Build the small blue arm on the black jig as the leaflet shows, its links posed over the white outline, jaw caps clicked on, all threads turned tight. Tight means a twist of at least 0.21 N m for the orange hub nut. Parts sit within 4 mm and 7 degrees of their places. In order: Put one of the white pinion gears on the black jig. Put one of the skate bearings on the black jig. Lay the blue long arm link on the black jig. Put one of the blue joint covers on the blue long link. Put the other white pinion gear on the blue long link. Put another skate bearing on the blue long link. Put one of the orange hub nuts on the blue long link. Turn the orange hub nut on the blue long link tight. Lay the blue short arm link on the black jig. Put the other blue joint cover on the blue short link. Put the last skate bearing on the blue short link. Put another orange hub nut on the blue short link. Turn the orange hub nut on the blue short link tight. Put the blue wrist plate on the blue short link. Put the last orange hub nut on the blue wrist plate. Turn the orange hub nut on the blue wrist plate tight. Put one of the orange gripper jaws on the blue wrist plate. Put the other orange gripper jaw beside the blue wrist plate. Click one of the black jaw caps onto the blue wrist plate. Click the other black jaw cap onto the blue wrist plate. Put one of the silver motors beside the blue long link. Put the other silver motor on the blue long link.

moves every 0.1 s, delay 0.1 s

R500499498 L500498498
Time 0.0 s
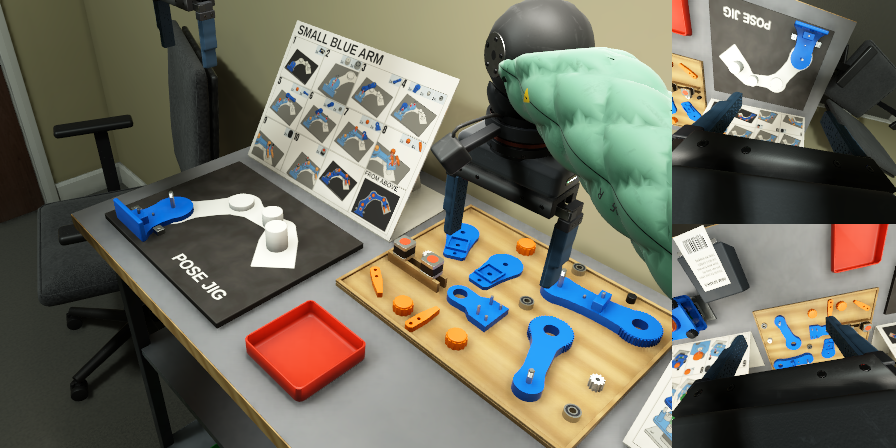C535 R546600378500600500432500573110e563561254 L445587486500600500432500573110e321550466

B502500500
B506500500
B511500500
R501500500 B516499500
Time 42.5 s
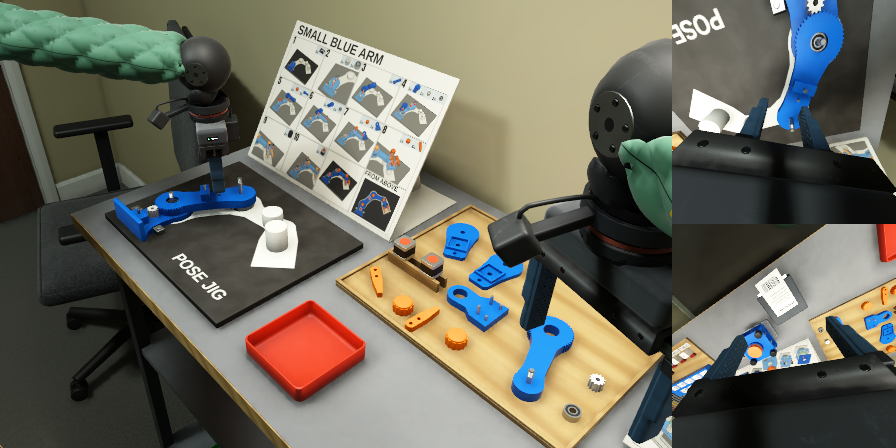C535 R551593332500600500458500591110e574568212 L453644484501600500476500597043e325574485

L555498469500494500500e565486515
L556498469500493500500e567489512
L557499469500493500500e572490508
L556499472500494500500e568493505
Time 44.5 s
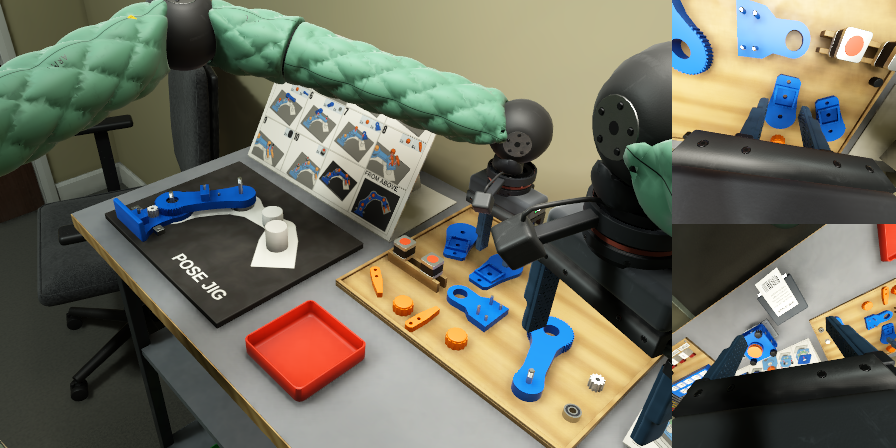C535 R552593332500600500458500591110e574568212 L566652444500600500438500578043e444570470

L499508500
L499502500500500500500
hold
hold
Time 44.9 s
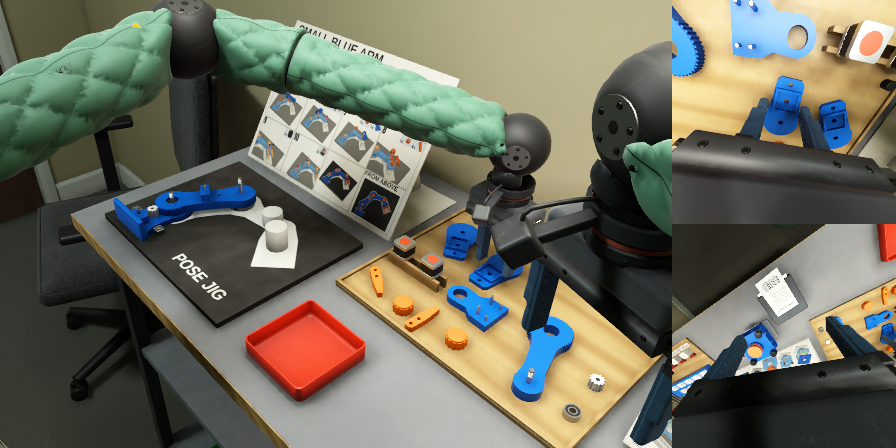C535 R551593332500600500458500591110e574568212 L567657444500600500438500578043e445573470

hold
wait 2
L497499501
hold
hold
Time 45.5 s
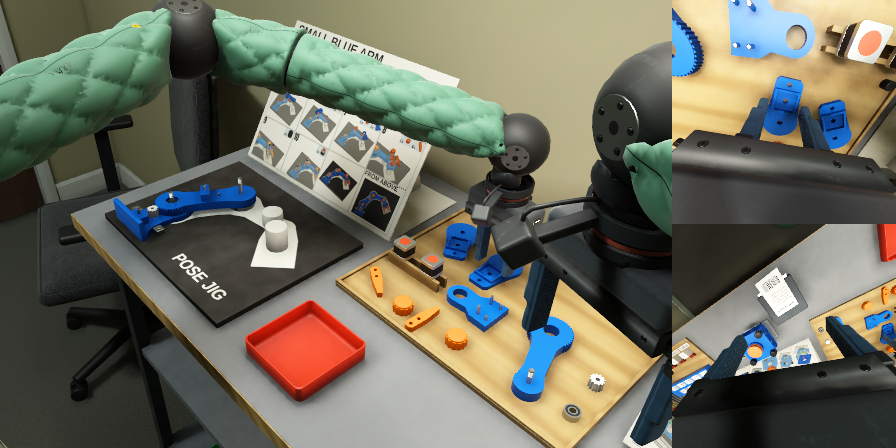C535 R551593332500600500458500591110e574568212 L567657444500600500438500578043e445573470

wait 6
L498500501
L499503501
L499505501
L499506500
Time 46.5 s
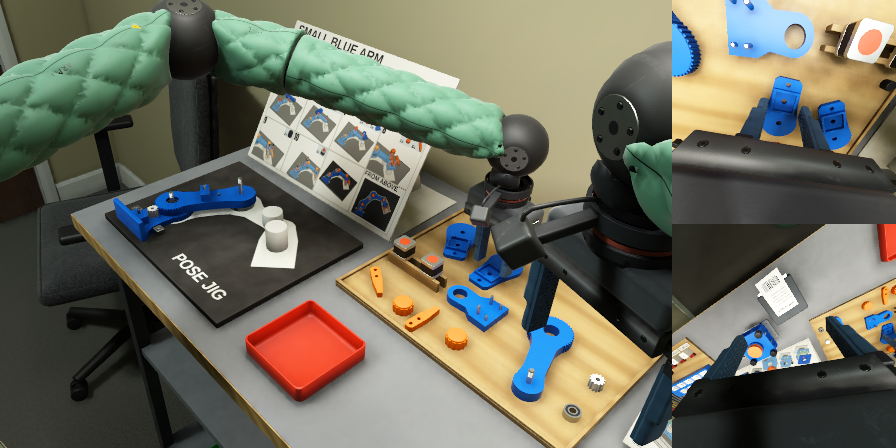C535 R551593332500600500458500591110e574568212 L567658444500600500438500578043e445574471

L498504500
L498502500
L499500500
hold
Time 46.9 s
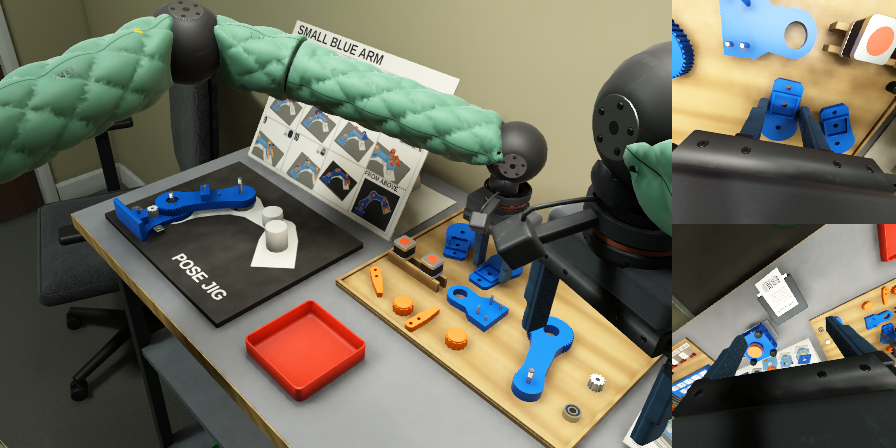C535 R551593332500600500458500591110e574568212 L566661444500600500438500578043e445575471

hold
L499498500500500499460
L498498500500500499460
L498498500500500500460
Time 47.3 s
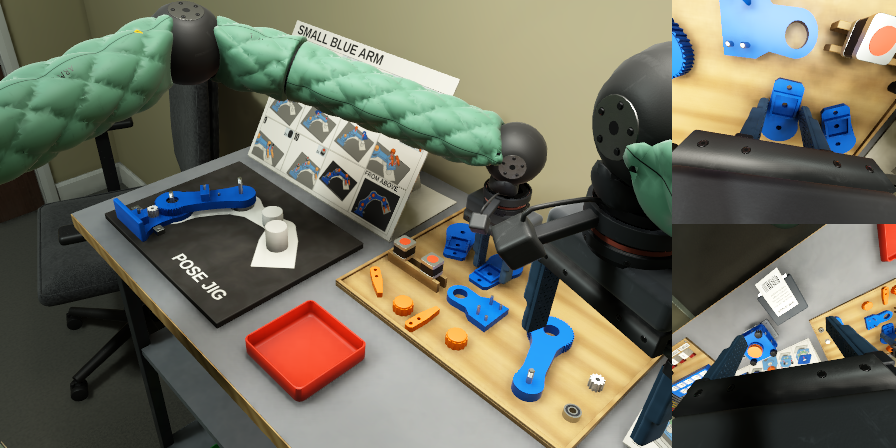C535 R551593332500600500458500591110e574568212 L567661444501600500438500578042e445575471

L499499500500500500465
L499499500e508502495
Le508501495
hold
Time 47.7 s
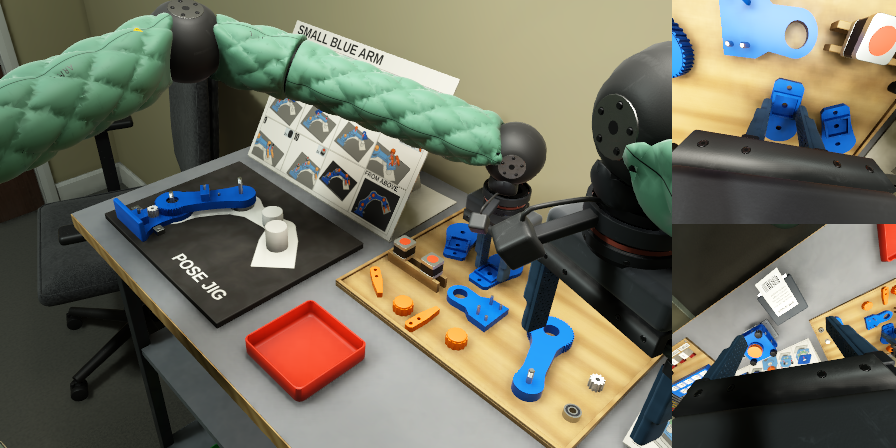C535 R551593332500600500458500591110e574568212 L567661444501600500438500578034e445575471

hold
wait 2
L498495500
L497490500
L491479502
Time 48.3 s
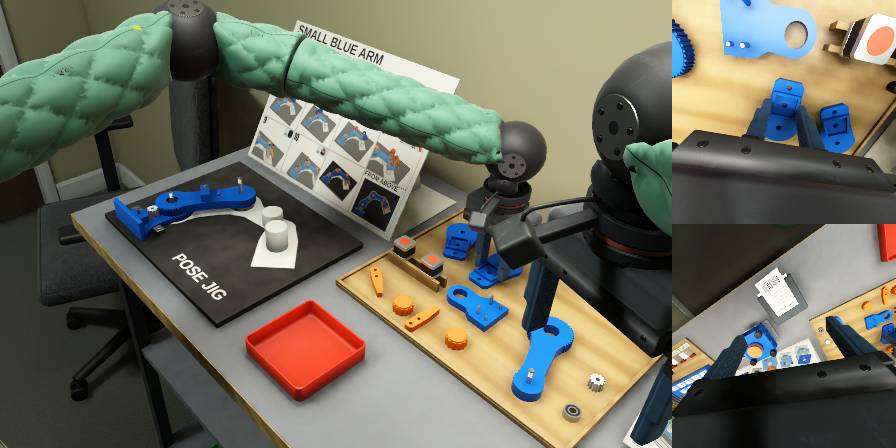C535 R551593332500600500458500591110e574568212 L566660445500600500438500578034e445574470

L483469504500499500500
L469461508
L456460510e466480516
L447467513e458482518
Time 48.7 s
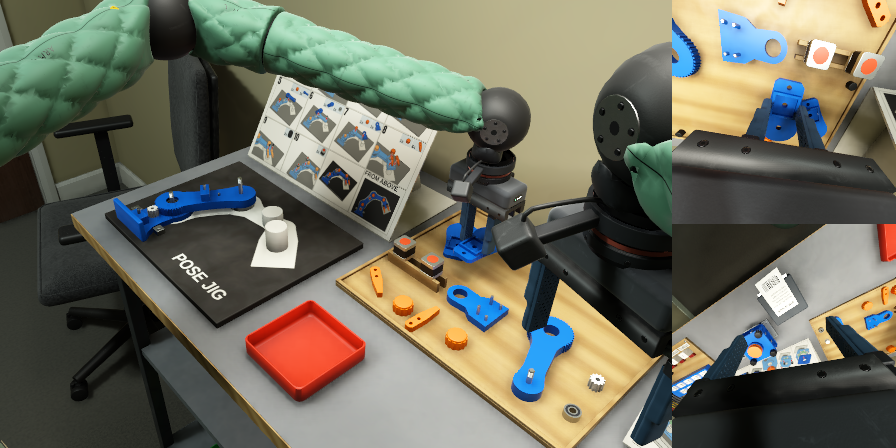C535 R551593332500600500458500591110e574568212 L557646447501600500437500578034e437568475

L443474514e453489519
L440485515499499501500e449495519
L439493515e450500517
L436498516500499501500e446503516
